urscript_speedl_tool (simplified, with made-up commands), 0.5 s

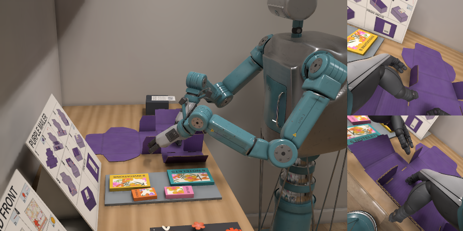R 85 588 1472, 38 92 -10, -88 33 -33, 96, tips 15 -10 123, 21 106 124, 4 107 125. L -34 561 1355, -20 53 82, 80 -40 45, 70, tips 15 -4 124, 21 -90 125, 4 -90 125. Base. Camera 627, 1 32 95, 100 -2 0

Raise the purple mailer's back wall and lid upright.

right: speedl(in_tool([0.000, 0.000, 0.000, 0.00, 0.00, 0.00]), a=5)
right: rq_move(0)
right: set_thumb([0.000, 0.000, 0.000])
right: set_index([0.000, 0.000, 0.000])
right: set_middle([0.000, -0.002, 0.002])
left: speedl(in_tool([0.058, -0.069, 0.022, 0.02, 0.57, -0.40]), a=5)
left: rq_move(68)
left: set_thumb([0.000, 0.000, 0.000])
left: set_index([0.000, 0.000, 0.000])
left: set_middle([0.000, 0.000, 0.000])
set_base([0.000, 0.000, 0.000])
